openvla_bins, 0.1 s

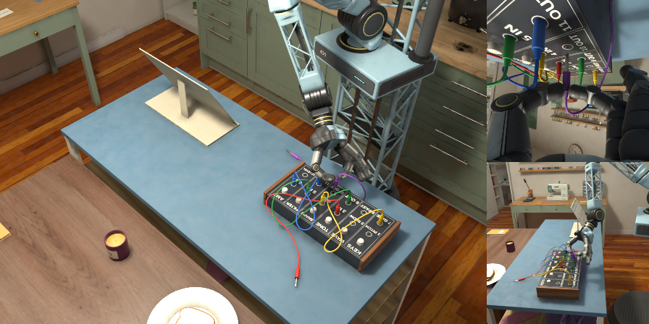R 299 56 1639, 20 97 -15, 97 -18 16, 5, tips 0 -17 160, 30 93 177, 0 11 161, -30 93 177. Base. Camera 1325, 0 -71 -70

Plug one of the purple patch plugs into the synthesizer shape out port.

128 129 129 129 130 126 0 128 128 128 128 128 128 128 128 128 128 128 128 128 128 128
